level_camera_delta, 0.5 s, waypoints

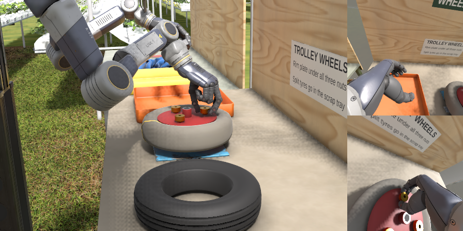R 77 347 1202, 0 100 1, 93 0 -36, 23, tips 15 27 124, 24 66 126, 6 66 126, -10 40 66, -21 39 60. L 6 218 1564, 30 73 -61, -92 6 -38, 63, tips 15 -8 124, 21 -86 125, 4 -86 125, -12 -87 122, -28 -89 109. Base. Camera 457, -1 29 96, 100 3 0

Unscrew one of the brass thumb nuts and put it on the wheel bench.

R500500498500385500481t504528489i498487495m500488493r500500495l501500497 L499499499500500500501t500500500i500500500m500500500l500500500 B500500500
